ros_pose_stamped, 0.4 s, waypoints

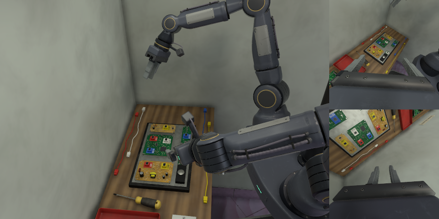R 512 -377 1152, 50 23 -83, 51 70 50, 29. L 429 62 1166, 14 -78 -61, -96 -27 13, 110. Base. Camera 534 679 1778, -6 -79 -61, -99 12 -5
right_pose: {position: {x: 0.5118, y: -0.3773, z: 1.1515}, orientation: {x: 0.328, y: 0.899, z: 0.205, w: 0.204}}
right_gripper: {position: 0.0285}
left_pose: {position: {x: 0.4288, y: 0.0619, z: 1.1663}, orientation: {x: 0.732, y: -0.520, z: 0.313, w: 0.309}}
left_gripper: {position: 0.1100}
base: {forward: 0.0000, left: 0.0000, turn_left: 0.000}

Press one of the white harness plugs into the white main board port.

right_pose: {position: {x: 0.5512, y: -0.3617, z: 1.1014}, orientation: {x: 0.119, y: 0.958, z: 0.158, w: 0.208}}
left_pose: {position: {x: 0.4289, y: 0.0620, z: 1.1663}, orientation: {x: 0.732, y: -0.520, z: 0.313, w: 0.309}}
base: {forward: -0.0002, left: 0.0002, turn_left: 0.000}
